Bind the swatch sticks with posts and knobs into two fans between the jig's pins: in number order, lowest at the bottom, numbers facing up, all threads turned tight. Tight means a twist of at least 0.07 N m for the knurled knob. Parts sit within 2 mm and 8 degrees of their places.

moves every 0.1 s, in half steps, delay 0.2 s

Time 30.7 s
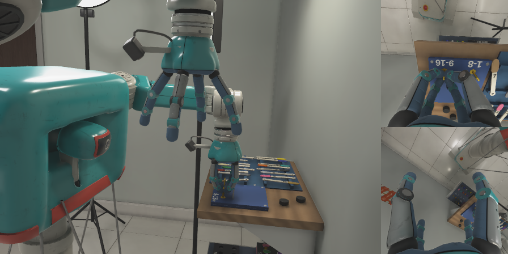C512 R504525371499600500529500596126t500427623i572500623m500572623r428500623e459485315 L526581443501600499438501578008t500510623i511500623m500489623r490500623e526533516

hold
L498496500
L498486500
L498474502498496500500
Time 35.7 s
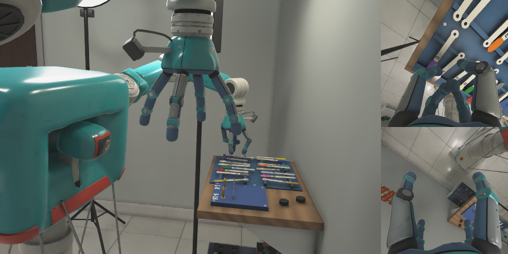C512 R504525371499600500529500596126t500427623i572500623m500572623r428500623e459485315 L541578521500600500596500471005t500536623i515500623m500518585r485500623e485510564

Lt500473489
Lt500474488
Lt500478488
Lt500484490
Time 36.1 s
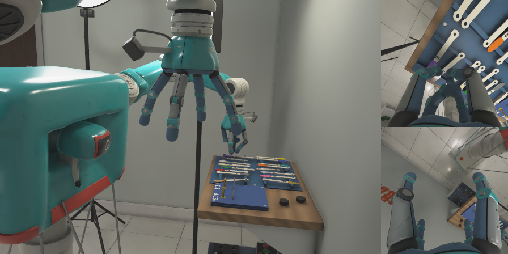C512 R504525371499600500529500596126t500427623i572500623m500572623r428500623e459485315 L541578521500600500596500471000t500506617i515500623m500517579r485500623e485510564

hold
hold
hold
hold
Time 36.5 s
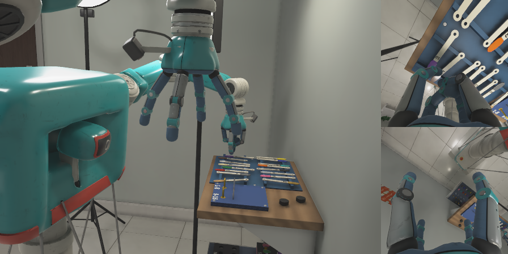C512 R504525371499600500529500596126t500427623i572500623m500572623r428500623e459485315 L541578521500600500596500471000t500491610i515500623m500516580r485500623e485510564

hold
L498504498t500497496
L500512498t500496495
L500522498
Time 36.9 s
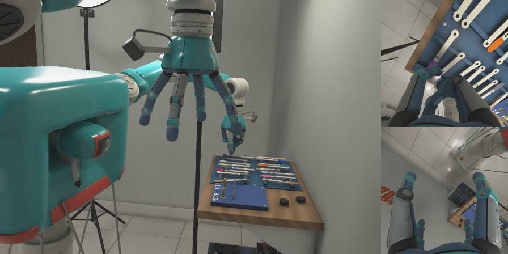C512 R504525371499600500529500596126t500427623i572500623m500572623r428500623e459485315 L541578521500600500596500471000t500489607i515500623m500515579r485500623e485510564

L500528498
L498522500
L498514500
Lt500498498
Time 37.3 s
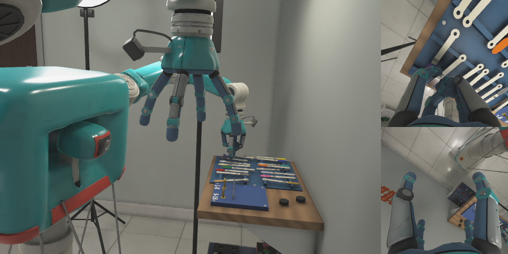C512 R504525371499600500529500596126t500427623i572500623m500572623r428500623e459485315 L541583520500600499596500471000t500488605i515500623m500515579r485500623e486512564

hold
hold
Lt500498499i495500500r505500500
hold
Lt500498499
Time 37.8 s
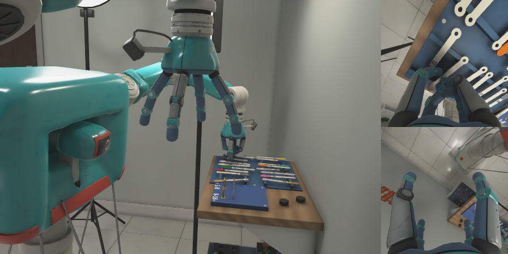C512 R504524371499600500529500596126t500427623i572500623m500572623r428500623e459485315 L541585520500600500596500471000t500488605i515500623m500516579r485500623e486512564

Lt500498499
hold
Lt500497496i498500499r503500499
Li497500499
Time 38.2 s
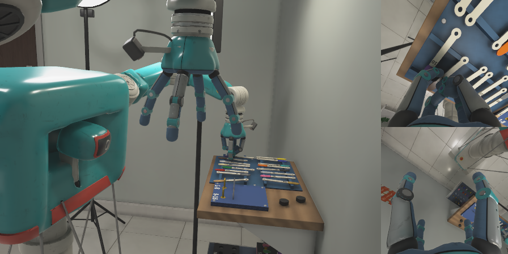C512 R504525371499600500529500596126t500427623i572500623m500572623r428500623e459485315 L541585520500600499596500471000t500488606i511500623m500515579r489500623e486512564

Li496500499r504500499
Lt500497497i495500499r504500499
Li495500498r505500498
Li494500497
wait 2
L498488500
L498478500
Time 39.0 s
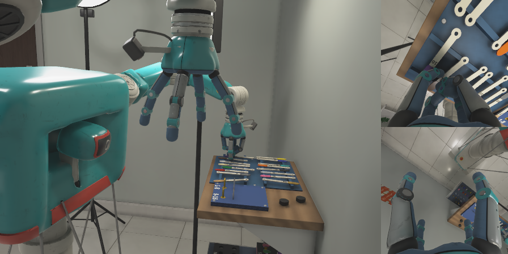C512 R504525371499600500529500596126t500427623i572500623m500572623r428500623e459485315 L541585520500600499596500471000t500488605i510500624m500516579r490500624e486512564

L498462500
L498450498500502500500
L498448490500514500500
L498458480502530500500
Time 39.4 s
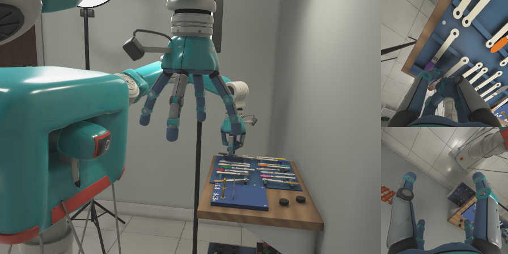C512 R504524371499600500529500596126t500427623i572500623m500572623r428500623e459485315 L541578520500600499596500471000t500488605i510500623m500516579r490500624e485510564

L499476459500554500500
L500488443500576500500
L498494435500588500500
L498496433502592500500e546522476
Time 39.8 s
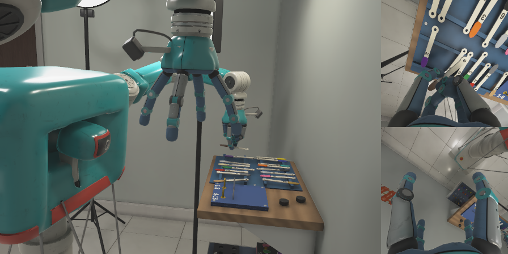C512 R504525371499600500529500596126t500427623i572500623m500572623r428500623e459485315 L541572512500600500578500437000t500488605i510500623m500515579r490500624e489512562

L498498433502592500500e545520474
L500498433500592500500
L500500433500592500500
L498498433500592500500
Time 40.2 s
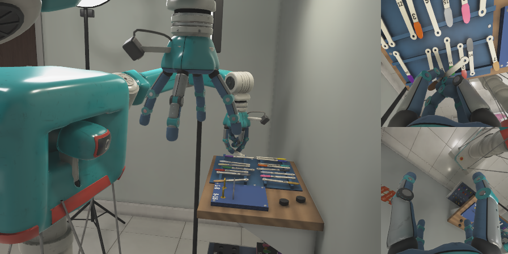C512 R504525371499600500529500596126t500427623i572500623m500572623r428500623e459485315 L541572497500600500520500402000t500488605i510500623m500516579r490500624e499517557

L498496433500592500500
L498496433500592500500
L498498433500594500500
L498498433500594500500
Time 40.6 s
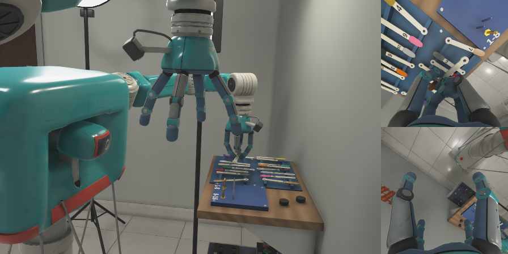C512 R504525371499600500529500596126t500427623i572500623m500572623r428500623e459485315 L541572483500600500453500412000t500488605i510500623m500516579r490500624e509522548

L498496433500592500500e538508449
L498498435500592500500
L498498435500592498500
L499498439500586500500
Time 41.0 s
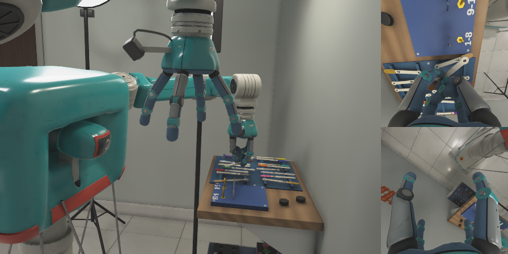C512 R504524371500600500529500596126t500427623i572500623m500572623r428500623e459485315 L541572468500600500407500463000t500488605i510500623m500516579r490500624e518525536

L498496451500566500500
L497496468500544500500
L499498486500522498500
L499498496500508498500
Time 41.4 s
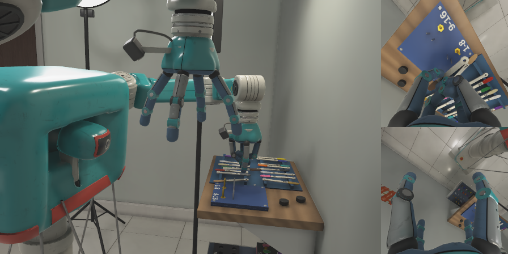C512 R504525371499600500529500596126t500427623i572500623m500572623r428500623e459485315 L541572458500600500401500512000t500488605i510500623m500516579r490500624e522527527

hold
hold
hold
L498502500
L498510500
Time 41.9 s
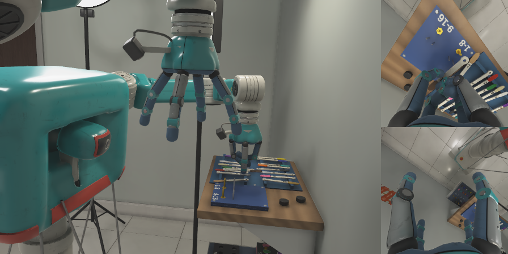C512 R504525371499600500529500596126t500427623i572500623m500572623r428500623e459485315 L541572457501600500401501516000t500488605i510500623m500516579r490500624e523527527

L496518501
L496522499
L498522498
L498520500
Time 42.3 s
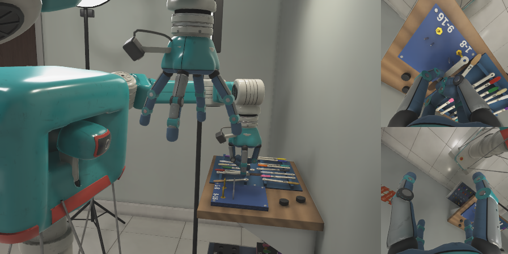C512 R504525371499600500529500596126t500427623i572500623m500572623r428500623e459485315 L540576457500600500401501515000t500488605i510500623m500516579r490500624e523529527

L498522502
L498524500
L498520500
L498514500
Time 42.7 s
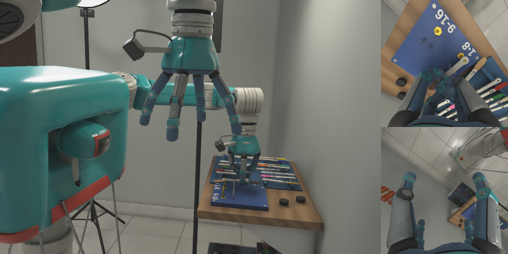C512 R504525371499600500529500596126t500427623i572500623m500572623r428500623e459485315 L540581457501600500401501515000t500488605i510500623m500516579r490500624e522532527

hold
hold
hold
hold
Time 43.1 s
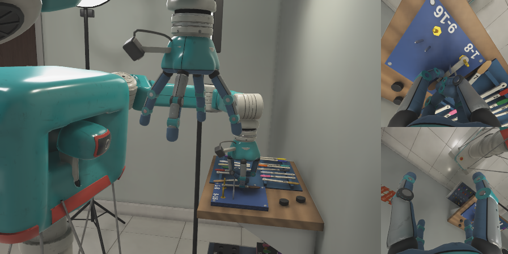C512 R504525371499600500529500596126t500427623i572500623m500572623r428500623e459485315 L540584457500600500401501515000t500488605i510500623m500516579r490500624e522533527

hold
Lt500498499i508500500r494500500
Li509500500r491500500
Lt500498500i509500500
Lt500498499i505500500r496500500
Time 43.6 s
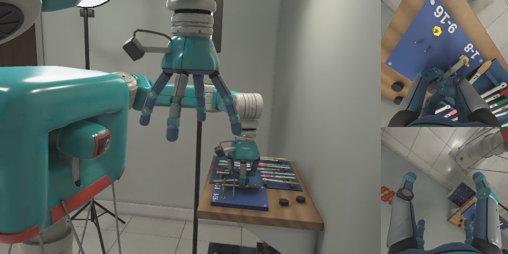C512 R504525371499600500529500596126t500427623i572500623m500572623r428500623e459485315 L540584457501600500401501515000t500488606i514500623m500516579r487500624e522533527

Lt500497497i499500500r501500500
Lt500497496
Lt500497496i497500500r503500500
hold
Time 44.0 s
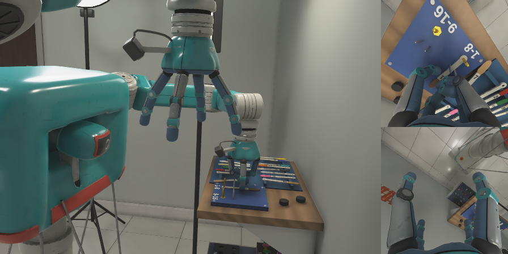C512 R504525371499600500529500596126t500427623i572500623m500572623r428500623e459485315 L540584457501600500401501515000t500488606i517500623m500515579r483500624e522533527

Lt500497497
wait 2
L498486500t500498498
L498474500500498500500
L498458502500494500500t500498499
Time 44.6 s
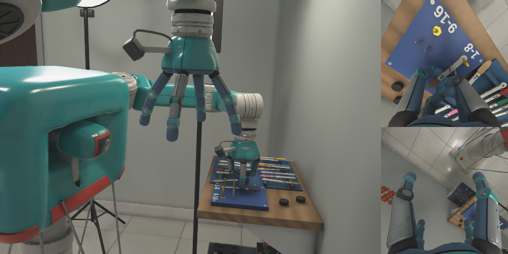C512 R504525371499600500529500596126t500427623i572500623m500572623r428500623e459485315 L540583457500600500401500515000t500488605i515500623m500516579r485500624e522532527

L497450507500484500500
L497460515500458500500t500498499
L495478524500434500500t500498499
L494490530498418500500
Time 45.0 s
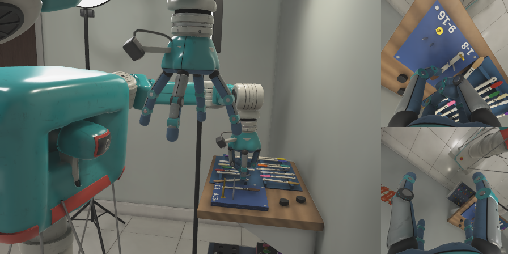C512 R504525371499600500529500596126t500427623i572500623m500572623r428500623e459485315 L540575458501600500400501506000t500488606i515500623m500516579r485500624e522528528

L496496536498408500500t500497497
L496498536500404500500t500497496
L496498536500404500500
L493496534500406500500
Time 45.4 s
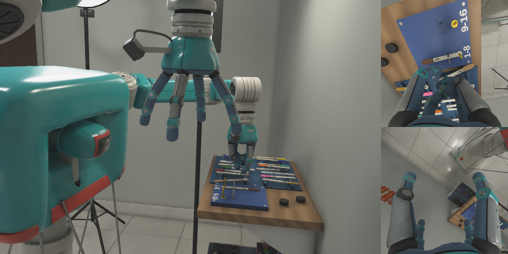C512 R504525371499600500529500596126t500427623i572500623m500572623r428500623e459485315 L540574465500600500416500446000t500489607i515500623m500515579r485500624e519527535

L493496534498404500500t500497497
L495498534498404500500
L496498536500404500500
L494498536500404500500t500498498e476484532
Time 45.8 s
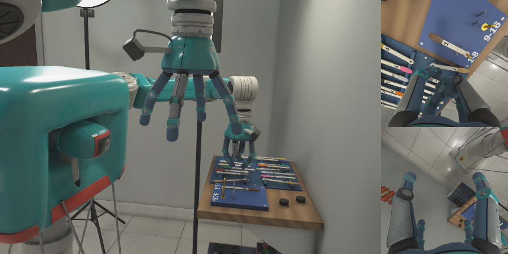C512 R504525371499600500529500596126t500427623i572500623m500572623r428500623e459485315 L539573472500600499472499404000t500488605i515500623m500516579r485500624e515526541

L494496536500404500500e477482527
L495496534500406500500t500498499e477486527
L495498534500404500500e477488526
L496498536500404500500t500498499
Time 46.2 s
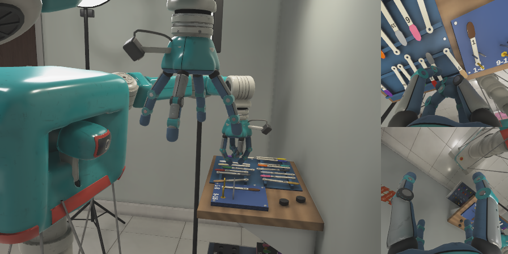C512 R504525371499600500529500596126t500427623i572500623m500572623r428500623e459485315 L538573480500600500541500409000t500488605i515500623m500516579r485500624e510522547

L493498534500406500500t500498499
L494504530498416500500
L497510525500430500500t500497497
L498516517500456500500t500497496
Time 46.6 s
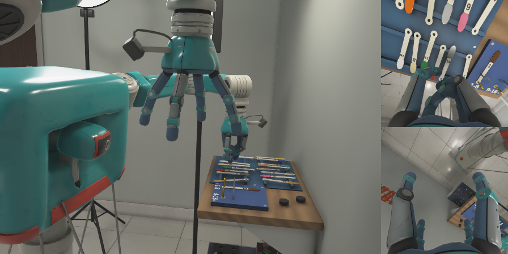C512 R504524371499600500529500596126t500427623i572500623m500572623r428500623e459485315 L537574487500600500590500457000t500489607i515500623m500516579r485500624e504520552

L497518507500480500500
L498510502
Lt500497497
hold
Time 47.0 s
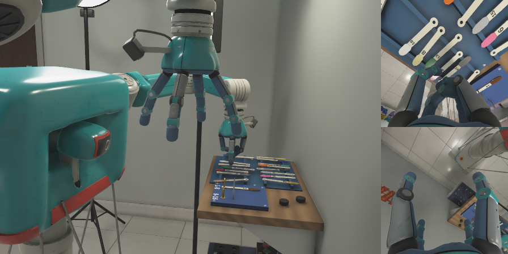C512 R504525371499600500529500596126t500427623i572500623m500572623r428500623e459485315 L537578490500600500599500484000t500488605i515500623m500516579r485500624e503521554

hold
Lt500498498
hold
Lt500498499
hold
L498498500t500498499
L498504502t500498499
L499510504
L499516506t500497497
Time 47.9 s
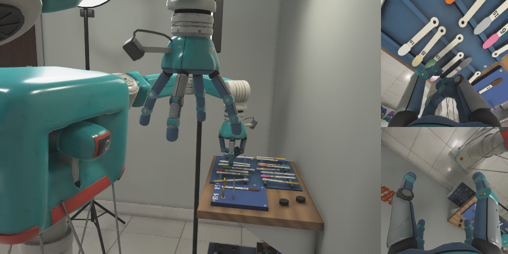C512 R504525371499600500529500596126t500427623i572500623m500572623r428500623e459485315 L537578490500600500599500483000t500488606i515500623m500516579r485500624e503521554

L499520506t500497496
L499520504
L498516502
L498510500
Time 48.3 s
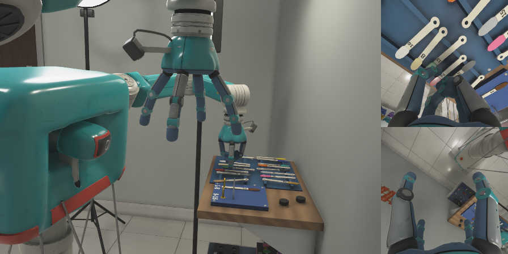C512 R504525371499600500529500596126t500427623i572500623m500572623r428500623e459485315 L537582491500600500599500483000t500488606i515500623m500516579r485500624e503522554

L498506500
hold
hold
hold
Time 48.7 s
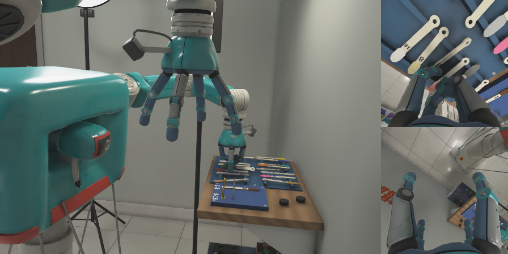C512 R504525371499600500529500596126t500427623i572500623m500572623r428500623e459485315 L537585491500600500599500483000t500488605i515500623m500516579r485500624e503523554

Lt500498499i495500500r505500500
hold
Lt500498499
Lt500498499r502500499
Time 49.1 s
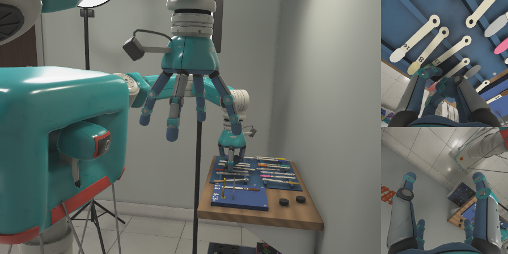C512 R504525371499600500529500596126t500427623i572500623m500572623r428500623e459485315 L537585491500600500599500483000t500488606i514500623m500516579r487500624e503523554

hold
Lt500497496i497500499r502500498
Li496500499r503500498
Lr504500498
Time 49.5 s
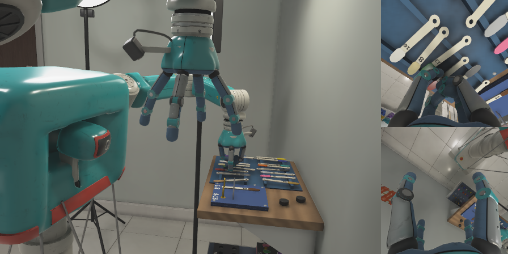C512 R504525371499600500529500596126t500427623i572500623m500572623r428500623e459485315 L537585491500600500599500483000t500489607i511500624m500516579r489500623e503523554

Li495500498
Lr505500499
Li495500497
hold
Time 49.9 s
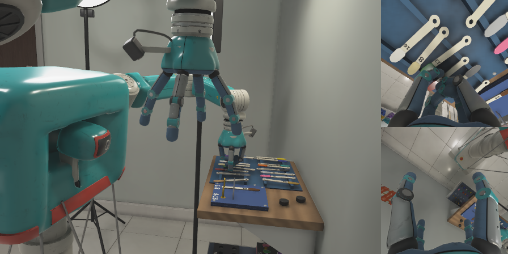C512 R504525371499600500529500596126t500427623i572500623m500572623r428500623e459485315 L537585491500600500599500483000t500488605i510500624m500516579r489500623e503523554

L500496500
L500488500
L498476500
L498460500
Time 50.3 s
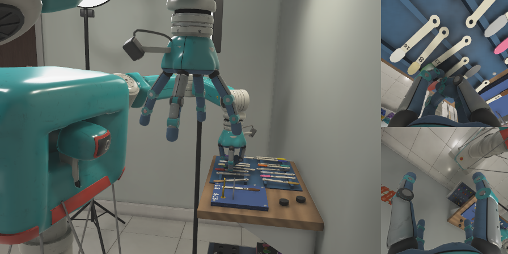C512 R504525371499600500529500596126t500427623i572500623m500572623r428500623e459485315 L537584491500600500599500483000t500488605i510500623m500516579r489500624e503523554

L498448498500504500500
L499450494500516500500
L499460488500534500500
L501476477500560500500
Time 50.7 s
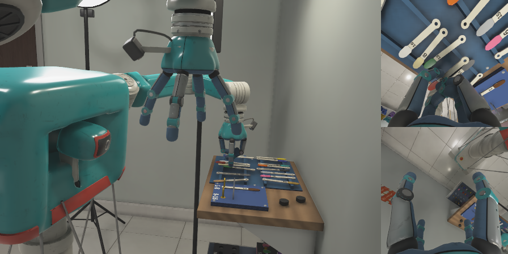C512 R504524371499600500529500596126t500427623i572500623m500572623r428500623e459485315 L537576491500600500598500481000t500488605i510500623m500516579r489500624e502520554

L503490469500582500500
L504498464500592500500e525506474
L503498465500594500500e525504476
L503496465500596500500e524512476
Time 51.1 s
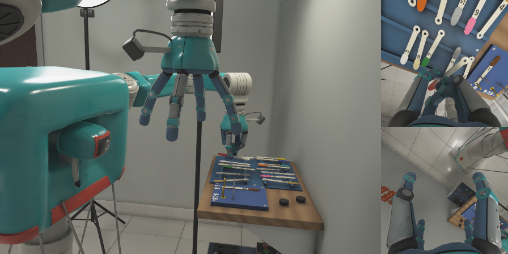C512 R504525371499600500529500596126t500427623i572500623m500572623r428500623e459485315 L538572485500600500578500437000t500488605i510500623m500516579r489500624e507521550

L503496465500596500500
L503498465500596498500
L503498465500596498500
L503498465502596500500
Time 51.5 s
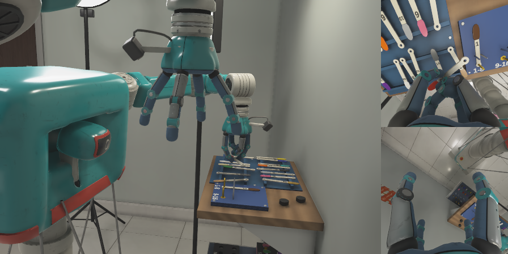C512 R504525371499600500529500596126t500427623i572500623m500572623r428500623e459485315 L538572477500600500517500402000t500488605i510500623m500516579r489500624e512523544

L503496465502596500500
L503496465500596500500
L503498465500596500500
L503498467500596500500
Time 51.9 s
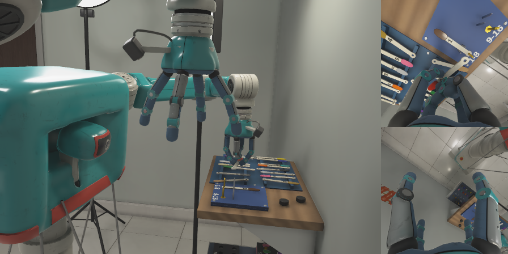C512 R504525371499600500529500596126t500427623i572500623m500572623r428500623e459485315 L539572470500600500448500414000t500488605i510500623m500516578r489500624e517526537

L503498465500596500500
L503496465500594500500
L503496467500590500500
L503496475500570498500
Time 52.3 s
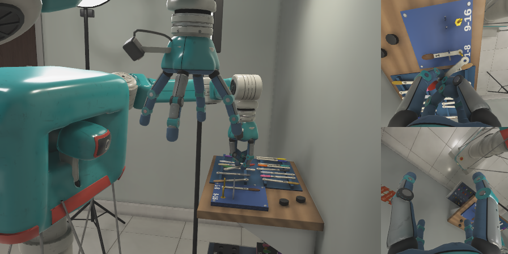C512 R504525371499600500529500596126t500427623i572500623m500572623r428500623e459485315 L540572462500600500405500469000t500488605i510500623m500516579r489500624e521528530

L500498484500546498500
L498498492500524500500
hold
hold
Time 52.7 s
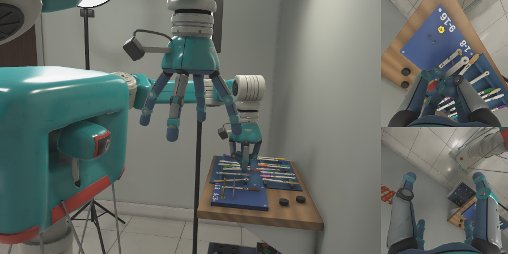C512 R504525371499600500529500596126t500427623i572500623m500572623r428500623e459485315 L541572457500600500401500514000t500488605i510500623m500516579r489500624e523528526

hold
hold
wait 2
L498504500
L498510500
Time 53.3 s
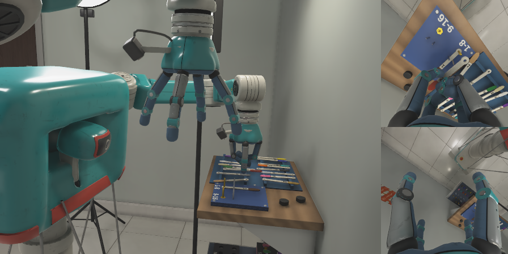C512 R504525371499600500529500596126t500427623i572500623m500572623r428500623e459485315 L541572457500600500401500515000t500488605i510500623m500516578r489500624e523528526

L496518499
L496522499
L498522500
L498520500
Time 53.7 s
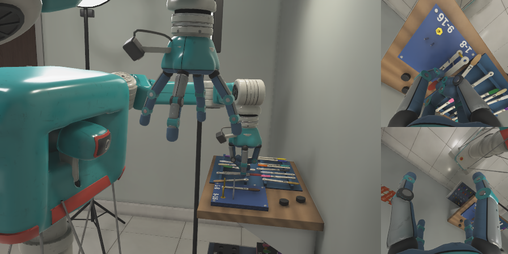C512 R504525371499600500529500596126t500427623i572500623m500572623r428500623e459485315 L540576457500600500401500515000t500488605i510500623m500516579r489500624e523530527

L498522500
L498524500
L498520500
L498514500
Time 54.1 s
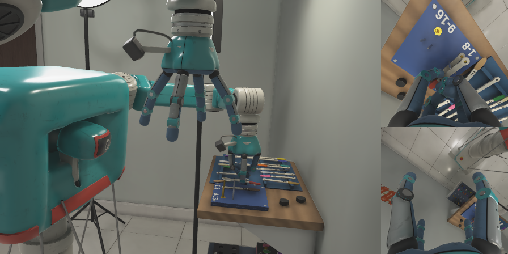C512 R504525371499600500529500596126t500427623i572500623m500572623r428500623e459485315 L540581457500600499401500515000t500488605i510500623m500516579r489500624e522533527

hold
hold
hold
hold
